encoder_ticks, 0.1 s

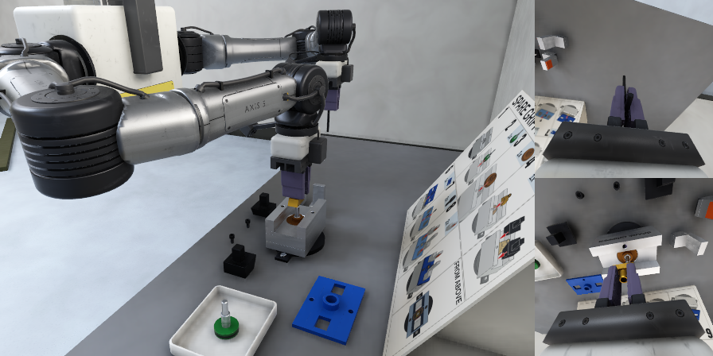R joints 86 35 -86 106 87 -92 73, 503 -124 110, 0 0 -100, 3 100 0, 13. L joints 88 46 -76 114 93 -102 68, 471 201 186, 0 0 -100, 0 100 0, 5. Torso joints 285. Base. Camera 701 -684 390, -38 83 -40, 91 40 -2
3027,2441,1065,3249,3039,999,2877,13,3045,2573,1184,3344,3111,889,2823,5,285,0,0,2048

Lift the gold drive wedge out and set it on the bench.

3038,2508,1081,3273,3057,982,2835,0,3045,2573,1184,3344,3111,889,2823,0,285,0,0,2048
